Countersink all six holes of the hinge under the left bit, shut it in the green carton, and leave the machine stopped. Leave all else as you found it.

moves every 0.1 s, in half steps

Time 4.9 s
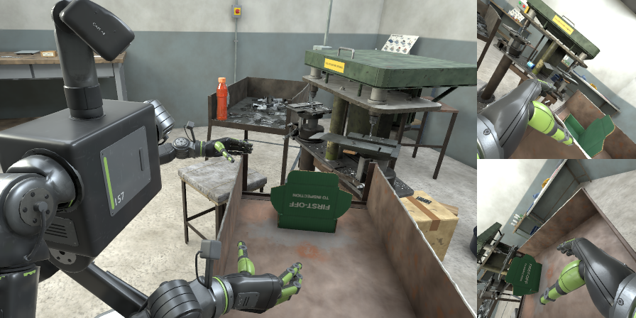C524 R518606370527515595593522470096t515488623i521606624m504606625r487607622l472604602e421632306 L505612512582517445443514419096t515512623i521394624m504394625r487393622l472396602e389618479

R502500498 L502498498
R503492492 L504490499
R507480483 L509474497
R511464471 L514454498
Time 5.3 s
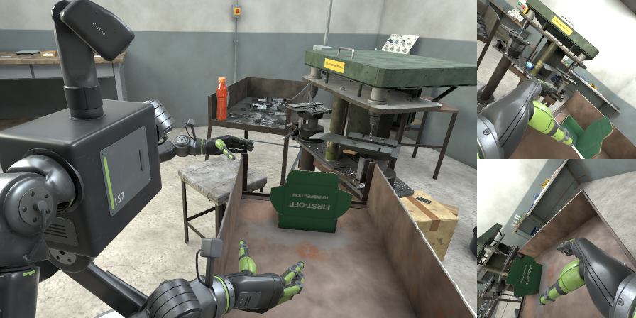C524 R519603368527515595593522470096t515488623i521606624m504606625r487607622l472604602e422631304 L506608512582517446443514419096t515512623i521394624m504394625r487393622l472396602e388617481

R513452462 L520438499
R516440452 L523426498e492442568
R517432446 L527416497e503450565
R520428443 L529410495500502498500e519472556
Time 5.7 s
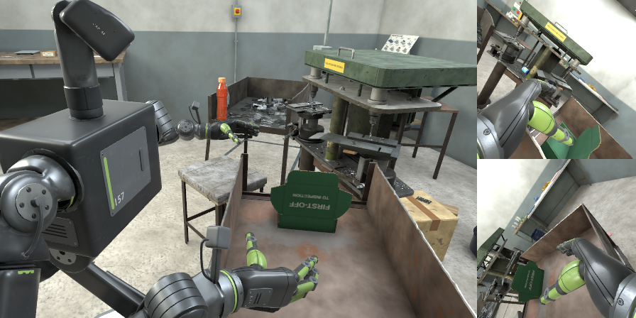C524 R522590357527515595593522470096t515488623i521606624m504606625r487607622l472604602e428624297 L511592512582518445443514419096t515512623i521394624m504394625r487393622l472396602e387605495

R520428443 L530408493e539506543
R517434448 L527414497e553532534
R516444454 L522426500e560538529
R514454464 L518442499e559534524
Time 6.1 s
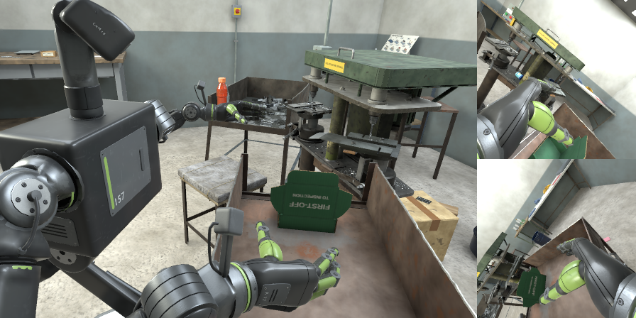C524 R526576347527515595593522470096t515488623i521606624m504606625r487607622l472604602e434616290 L516575512582517445443514419096t515512623i521394624m504394625r487393622l472396602e398609504

R511466473 L514458498e543518522
R505482485 L508476499
R503492492 L504490499
hold
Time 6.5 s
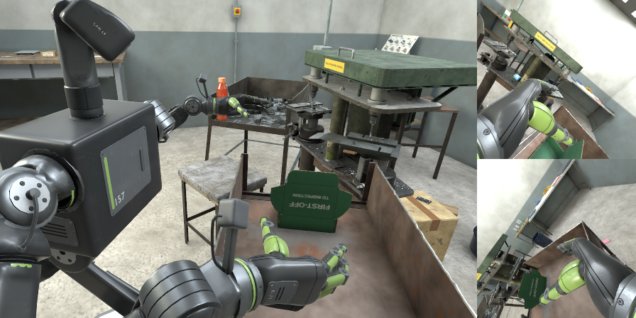C524 R526573344527515595593522470096t515488623i521606624m504606625r487607622l472604602e436613288 L517571512582517445443514419096t515512623i521394624m504394625r487393622l472396602e404611507

hold
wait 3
R502502498 L502498498
hold
hold
